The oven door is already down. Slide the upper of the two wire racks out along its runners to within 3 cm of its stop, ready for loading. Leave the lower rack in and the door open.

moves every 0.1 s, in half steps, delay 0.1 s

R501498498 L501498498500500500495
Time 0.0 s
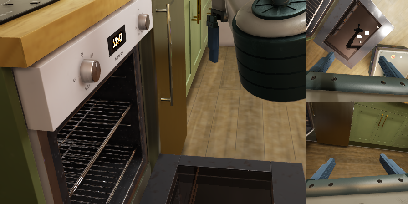C526 R757591572412528538531472591110e813563461 L544565430500600500592500539110e536531342

L494504498501502504500
L482512496499504510485
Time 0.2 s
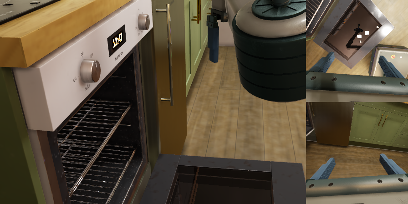C526 R757591572412528538531472591110e813563461 L544565430500600500592500539110e536531342

L466526495499506521500
L449540496498510531482
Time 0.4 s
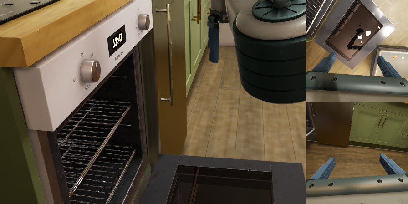C526 R757591572412528538531472591110e813563461 L543566430497600500593503537095e536532342

L437554498499514540500
L428564501500516544489
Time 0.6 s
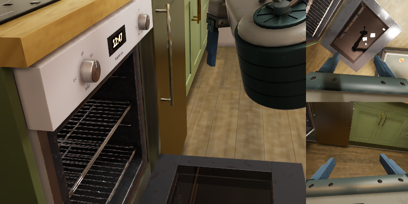C526 R757591572412528538531472591110e813563461 L539570430489599499593511535084e537533342

L424570506504518546500
L420574511503520547488
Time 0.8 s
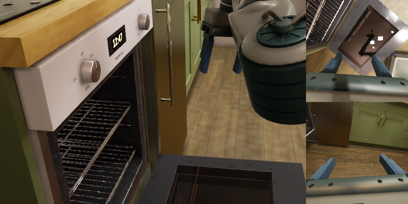C526 R757591572412528538531472591110e813563461 L533575430477597500593522531073e539538342

L420576513505520548500
L420580513505520548489
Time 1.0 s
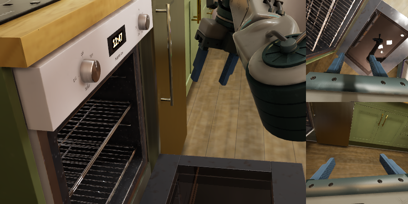C526 R757591572412528538531472591110e813563461 L527581431465594503591533526061e541543341

L420580511503520547500
L421578510503520549500
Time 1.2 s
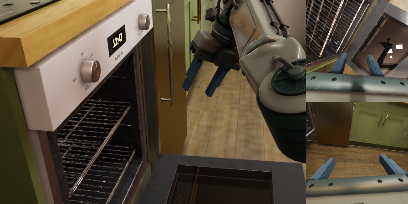C526 R757591572412528538531472591110e813563461 L520587432454589506587544522050e545550340

L422574508500518551500
L425572504500516551500
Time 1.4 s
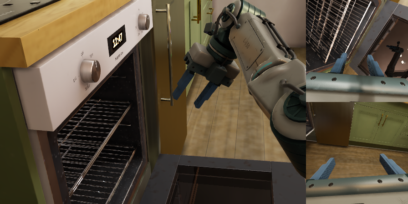C526 R757591572412528538531472591110e813563461 L514594433443582509582555518050e549556339

L425568503498514550500
L429562499496514551500
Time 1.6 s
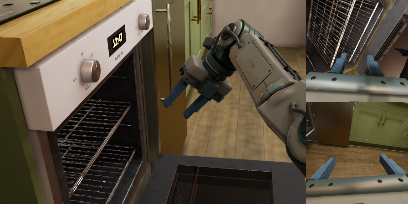C526 R757591572412528538531472591110e813563461 L508599434433574511574565514050e555563338

L429558498494514551500
L434554497492514550500
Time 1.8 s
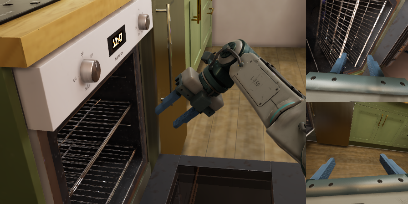C526 R757591572412528538531472591110e813563461 L502604434424564513565575511050e560570338

L435550499492514550500
L436546502492514550500
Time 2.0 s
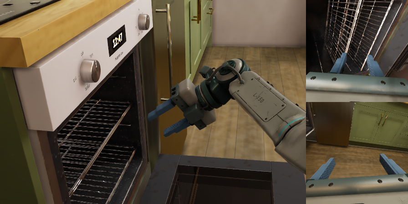C526 R757591572412528538531472591110e813563461 L497609433417554515555583507050e565575338

L439542507491516547500
L442538510492516544500
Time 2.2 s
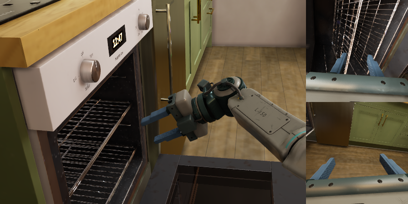C526 R757591572412528538531472591110e813563461 L492612434411543516544590503050e570579339

L449530513492516537500
L456524511494514530500
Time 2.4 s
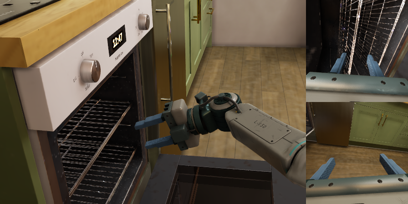C526 R757591572412528538531472591110e813563461 L487615434407532519533594499050e573582341

L467516510497510522500
L477510507497506514500
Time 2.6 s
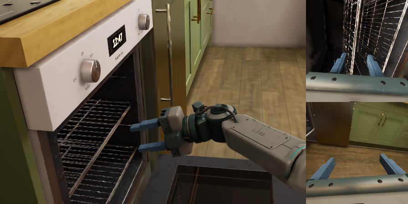C526 R757591572412528538531472591110e813563461 L484617435406525522525597496050e575584343

L486504504499504508500
hold
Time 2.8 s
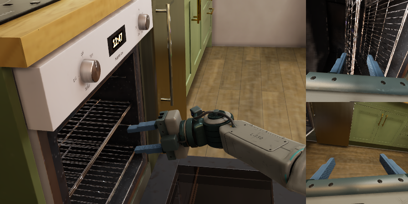C526 R757591572412528538531472591110e813563461 L482618436405522524521598495050e575585345

hold
L498498499
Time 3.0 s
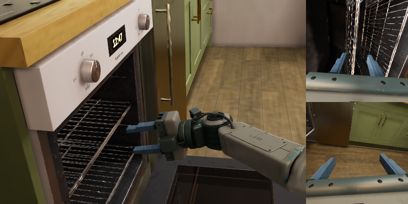C526 R757591572412528538531472591110e813563461 L481618436405521524520598495050e575586345

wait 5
L501496498
hold
hold
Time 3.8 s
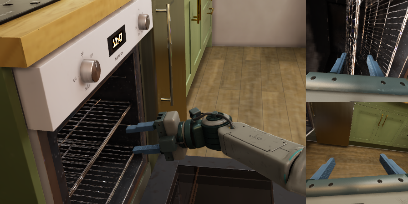C526 R757591572412528538531472591110e813563461 L481618436405521524520598495050e575586345

hold
L485498501
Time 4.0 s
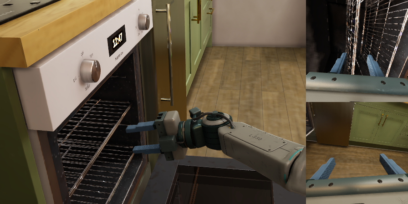C526 R757591572412528538531472591110e813563461 L481618436405521524520598495050e575586345

L468500506
L443502513
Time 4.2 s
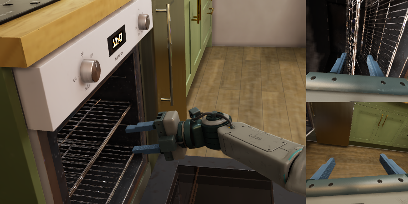C526 R757591572412528538531472591110e813563461 L480618436405521524520598495050e575585345

L426504520
L417506521
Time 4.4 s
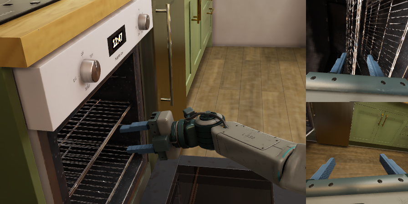C526 R757591572412528538531472591110e813563461 L476619437405521524520598495050e574585348

L422508520
L436508515
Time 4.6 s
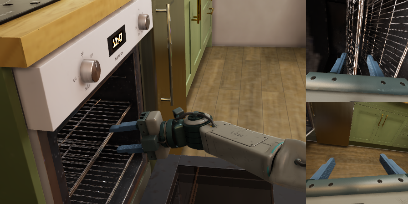C526 R757591572412528538531472591110e813563461 L469619439405521524520598495050e571585352

L454506512501500498460
R501496498 L472504508501500498460
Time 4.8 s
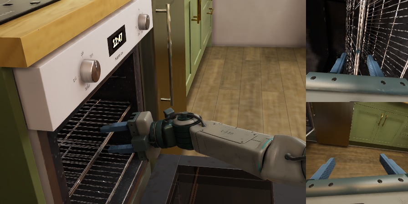C526 R757591572412528538531472591110e813563461 L464620441405521524520598495050e569585357

L484500503500500500460
hold
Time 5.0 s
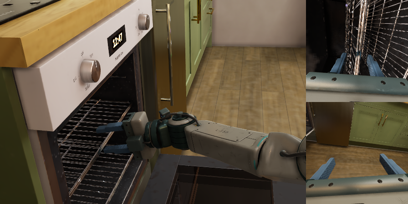C526 R757591572412528538531472591110e813563461 L462620441405521524521598495050e568584359

L498498499500500500460
L498498499500500500475
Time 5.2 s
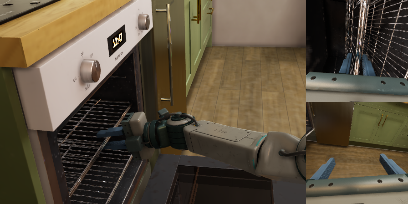C526 R757591572412528538531472591110e813563461 L461620441405521524520598495017e568584360

hold
hold
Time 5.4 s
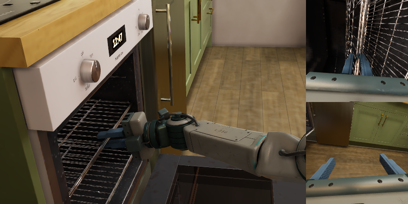C526 R757591572412528538531472591110e813563461 L461620441405520524520598495017e568584360

hold
hold
